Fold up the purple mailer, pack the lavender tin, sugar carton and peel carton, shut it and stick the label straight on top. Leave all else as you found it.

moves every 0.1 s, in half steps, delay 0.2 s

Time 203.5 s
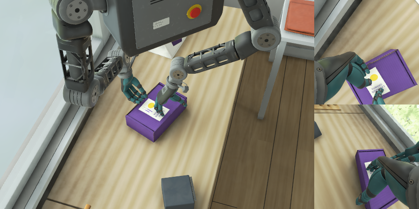C551 R508835506537593500408537486090t515494624i521599625m505599626r488600621e589733511 L477832525567559455549419467021t515471624i521435625m504436625r487434622e433743458

R488506501499506493500m501495502 L477498497500520500500t500509500i500491500m500490500r500491500
Rm500499501 L476494452499528497500
Rm500502500 L474498421498528499500
R502506501500500496500i500502500m500505500 L480506427498524499500
Ri500503500m499507499 L489516456498514499500
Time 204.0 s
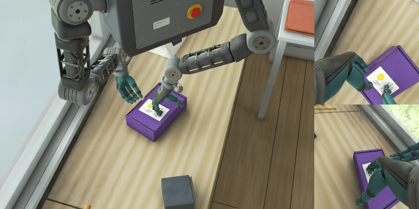C551 R506835506539592498409539489086t515494624i521597626m507591627r488600621e586734510 L470832516557558442541419458039t515480624i521426625m504426625r487425622e428743457

Ri500504500m499508499 L493524482
Rm498509499 L498524495
Rm498508499
Ri500505498m497508499 Lm500497501
Rm498508499 Li500499501m500495502
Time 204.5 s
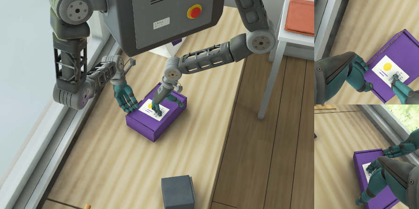C551 R506835506540592498409539489088t515494624i521597627m505596626r488600621e585734510 L469836512554558439539418457037t515480624i521427625m504430624r487425622e427742456

Ri501506497m498508499 Lm500494502
R498506504m498509499 Lm500493502
R476506520502498496500 L501506498
R452506538502496496500m499509500 L501508498m500492502
R436506550501496498500i500504500m499509500 L501508498i499498500m500491503
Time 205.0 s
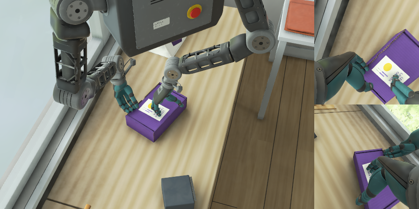C551 R503835508540592499409540488091t515494624i522600624m503598624r488600621e584735510 L469836512554558439539418457037t515481624i521427626m504430624r487425622e426742456

R437506548499496497500i499502500m499509500 Lm500489503
R441506524499496497500i499501500m499509500 Li500496500m500488503
R453504497i499500500 Lm501486503r501499500
R492504468i500498501m500509500 Li500495500m501485503
R529504456i500498501 Lm501484503
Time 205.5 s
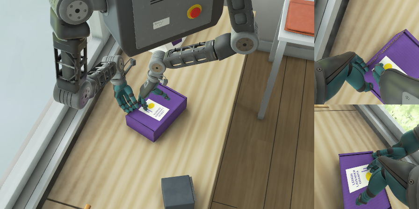C551 R490835515540592500409540485092t515494624i521602624m503598625r488600621e572740514 L469836513554558439539419457036t515481624i521428625m504431624r487425622e427742456

R560506448i500497501 Li500494501m501483503
R573508445500498496500m503504501 Lm501482503
R578510452m503500501
R578510467m504498502 Li500494500m500481503
R575512503m504495502 Lm500481503
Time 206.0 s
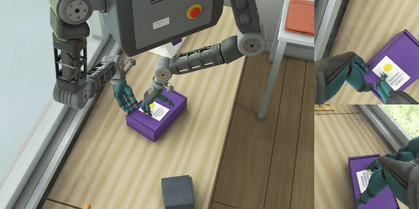C551 R499834504538592500409538486095t515494624i521599626m502608624r488600621e581736509 L469836512554558439539419457037t515481624i521427625m504430624r488425622e427742456

R562512537m503493503 Li500494500m500480503
R531512558m501491503 Li500494501m500479503
R495510559m499491502
R463510558m499494502 Li501494501m500478503
R446506557m499499501 L501510498499502497500i501494501m500477503
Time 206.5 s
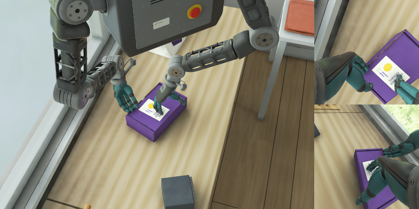C551 R507835511539592500409538484090t515494624i521599626m507598626r488600621e587734514 L469836513554558439539419457038t515481624i521426625m504429624r488425622e427742456

R437504553m498503500
R439498547i499503499m498506500 L502504496499500497500m500476503
R466470533m498507499 L503480488499496497500i501493500m500475503e487494481
R498440519m498506499 L502452481499494497500
R531424518m499502499 L488432477501494498500i500501500
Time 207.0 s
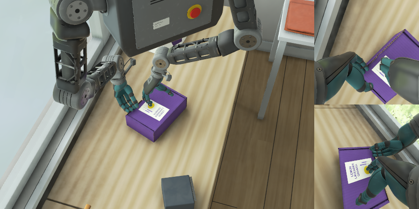C551 R494833523541591500410540485090t515494624i521600625m505598626r488600621e576740520 L469834512555558439539418457045t515481624i521422626m504421627r488425622e426742454

R551424527i500499500m500500499 L470422478500496500500i500505500m500505500
R567424536m500499500 L450418480m500517498
R575426542 L441418480m500518498
R579426544 L435418480m500511498
R573432542 L436424480m500505499
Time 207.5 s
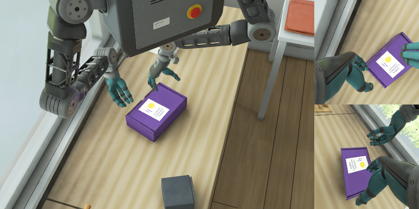C551 R507814530541591500410540485091t515494624i521599625m504600625r488600621e593732524 L461815507556558441540419458043t515481624i521425626m504421626r488425622e416737442

R548456526 L458450486
R519484511 L483480494
R502498501
hold
L500500500
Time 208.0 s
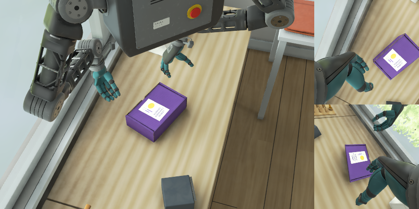C551 R517805536541591500410541485091t515494624i521599625m504600626r488600621e603724529 L452805504556558441540418458040t515481624i521425626m504425625r488425622e409732437

hold
hold
hold
hold
hold
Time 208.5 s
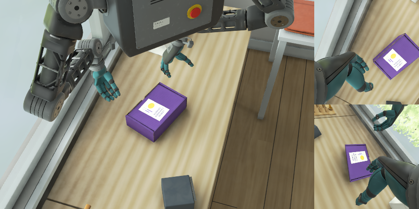C551 R517805536541591500410541485091t515494624i521599625m504600626r488600621e603724529 L452805504556558441540418458040t515481624i521425626m504425625r488425622e409732437

hold
hold
hold
hold
hold
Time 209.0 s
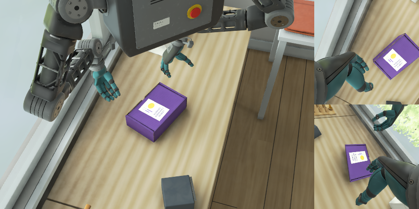C551 R517805536541591500410541485091t515494624i521599625m504600626r488600621e603724529 L452805504556558441540418458040t515481624i521425626m504425625r488425622e409732437

done
